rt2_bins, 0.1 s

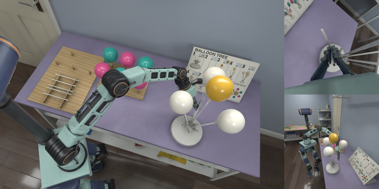R 751 74 184, 42 -42 -81, 7 -87 49, 5. Base. Camera 244 -297 1225, 19 45 -87, 95 -31 5

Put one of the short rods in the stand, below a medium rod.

0 127 127 126 128 128 128 255 128 128 128
